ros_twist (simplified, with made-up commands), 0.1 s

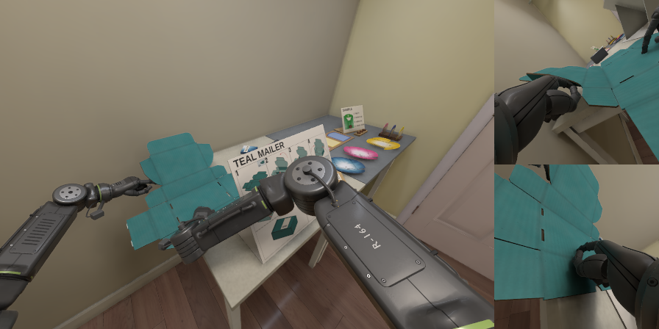R 513 108 793, 32 0 -95, 95 -3 32, 0, tips 28 66 80, 24 93 102, 5 34 53, -8 32 49, -19 31 46. L 636 322 843, 38 -40 -84, -57 61 -55, 0, tips 27 -66 79, 21 -90 103, 5 -34 54, -8 -32 49, -18 -32 46. Base. Camera 139 -6 1280, 83 -8 -55, -10 -100 0

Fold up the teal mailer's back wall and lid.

right_twist: {linear: {x: 0.000, y: 0.000, z: 0.000}, angular: {x: 0.00, y: 0.00, z: 0.00}}
right_gripper: {position: 0.000}
right_thumb: {thumb_x: 0.000, thumb_y: 0.000, thumb_z: 0.000}
right_index: {index_x: 0.000, index_y: 0.000, index_z: 0.000}
right_middle: {middle_x: 0.000, middle_y: 0.000, middle_z: 0.000}
right_ring: {ring_x: 0.000, ring_y: 0.000, ring_z: 0.000}
right_little: {little_x: 0.000, little_y: 0.000, little_z: 0.000}
left_twist: {linear: {x: -0.079, y: -0.049, z: 0.055}, angular: {x: 0.16, y: 0.10, z: -0.21}}
left_gripper: {position: 0.000}
left_thumb: {thumb_x: 0.000, thumb_y: 0.000, thumb_z: 0.000}
left_index: {index_x: 0.001, index_y: -0.010, index_z: -0.004}
left_middle: {middle_x: 0.000, middle_y: 0.000, middle_z: 0.000}
left_ring: {ring_x: 0.000, ring_y: 0.000, ring_z: 0.000}
left_little: {little_x: 0.000, little_y: 0.000, little_z: 0.000}
cmd_vel: {linear: {x: 0.000, y: 0.000}, angular: {z: 0.00}}
